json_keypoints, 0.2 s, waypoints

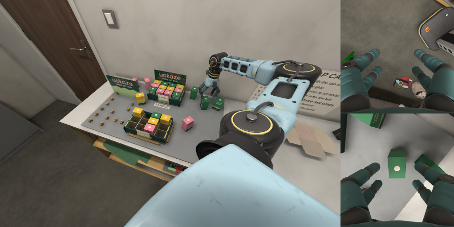R 325 -626 130, 0 0 -100, -64 -76 0, 58, tips 19 -37 131, 19 38 131, -19 38 131, -19 -38 131. L 403 390 240, 0 -1 -100, -65 -76 1, 58, tips 18 37 131, 19 -37 131, -19 -37 131, -19 37 131. Base. Head -46 50. Camera 106 -56 614, 45 -46 -77, -72 -70 0
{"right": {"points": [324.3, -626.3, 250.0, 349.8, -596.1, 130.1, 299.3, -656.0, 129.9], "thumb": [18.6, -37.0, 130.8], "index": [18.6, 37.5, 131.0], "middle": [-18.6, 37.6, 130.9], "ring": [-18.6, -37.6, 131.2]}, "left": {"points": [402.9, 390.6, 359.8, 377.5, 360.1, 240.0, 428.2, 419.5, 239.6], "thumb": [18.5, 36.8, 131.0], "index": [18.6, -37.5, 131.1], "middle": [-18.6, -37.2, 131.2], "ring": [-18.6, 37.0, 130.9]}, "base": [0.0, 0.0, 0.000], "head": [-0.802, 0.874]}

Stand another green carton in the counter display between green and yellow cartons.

{"right": {"points": [324.0, -625.3, 225.3, 346.4, -598.9, 105.4, 301.7, -651.2, 105.2], "thumb": [18.6, -32.8, 130.7], "index": [18.6, 33.0, 131.0], "middle": [-18.6, 33.3, 130.9], "ring": [-18.6, -33.1, 131.2]}, "left": {"points": [402.8, 390.8, 359.8, 377.3, 360.0, 240.0, 428.3, 419.8, 239.5], "thumb": [18.5, 37.0, 131.0], "index": [18.6, -37.7, 131.1], "middle": [-18.6, -37.7, 131.2], "ring": [-18.6, 37.1, 131.0]}, "base": [-0.1, -0.2, 0.000], "head": [-0.800, 0.874]}
